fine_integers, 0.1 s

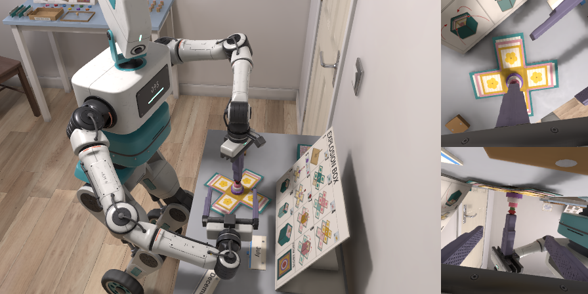R 477 -144 100, -31 95 0, -95 -31 0, 128. L 459 -50 82, 0 0 -100, -22 -98 0, 0. Base. Camera 792 -973 1046, -30 70 -65, 92 39 -1
47693,-14397,10008,-14404,10415,14402,12800,45936,-5035,8177,31184,-3503,65,0,0,0,0

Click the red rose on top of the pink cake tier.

47778,-14432,10042,-14398,10426,14407,12800,45944,-5043,8377,31239,-3509,-42,3800,-14,-4,2
